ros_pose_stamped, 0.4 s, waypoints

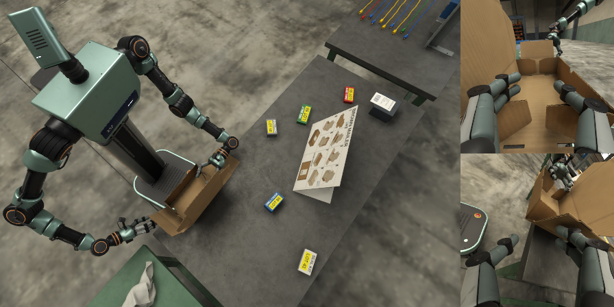R 330 -307 881, 36 81 -46, 79 0 61, 59, tips 0 -39 146, 12 37 146, -12 37 147. L 459 -14 888, -16 -98 -7, -98 17 -11, 53, tips 0 35 145, 12 -34 146, -12 -35 147. Base. Camera 826 -272 2093, -23 33 -91, 89 46 -6
right_pose: {position: {x: 0.3304, y: -0.3072, z: 0.8806}, orientation: {x: -0.492, y: -0.700, z: -0.508, w: 0.102}}
right_gripper: {position: 0.0586}
right_thumb: {thumb_x: 0.0000, thumb_y: -0.0388, thumb_z: 0.1457}
right_index: {index_x: 0.0115, index_y: 0.0365, index_z: 0.1464}
right_middle: {middle_x: -0.0115, middle_y: 0.0374, middle_z: 0.1466}
left_pose: {position: {x: 0.4592, y: -0.0141, z: 0.8883}, orientation: {x: 0.442, y: -0.583, z: 0.468, w: 0.495}}
left_gripper: {position: 0.0527}
left_thumb: {thumb_x: 0.0000, thumb_y: 0.0352, thumb_z: 0.1450}
left_index: {index_x: 0.0115, index_y: -0.0339, index_z: 0.1464}
left_middle: {middle_x: -0.0115, middle_y: -0.0353, middle_z: 0.1470}
base: {forward: 0.0000, left: 0.0000, turn_left: 0.000}

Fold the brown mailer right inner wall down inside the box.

right_pose: {position: {x: 0.3783, y: -0.2655, z: 0.8958}, orientation: {x: -0.330, y: -0.758, z: -0.561, w: -0.044}}
right_gripper: {position: 0.0602}
right_thumb: {thumb_x: 0.0000, thumb_y: -0.0394, thumb_z: 0.1461}
right_index: {index_x: 0.0115, index_y: 0.0392, index_z: 0.1464}
right_middle: {middle_x: -0.0115, middle_y: 0.0380, middle_z: 0.1470}
left_pose: {position: {x: 0.4580, y: -0.0139, z: 0.8854}, orientation: {x: 0.445, y: -0.580, z: 0.466, w: 0.498}}
left_gripper: {position: 0.0526}
left_thumb: {thumb_x: 0.0000, thumb_y: 0.0362, thumb_z: 0.1460}
left_index: {index_x: 0.0115, index_y: -0.0341, index_z: 0.1466}
left_middle: {middle_x: -0.0115, middle_y: -0.0335, middle_z: 0.1470}
base: {forward: -0.0001, left: 0.0000, turn_left: 0.000}
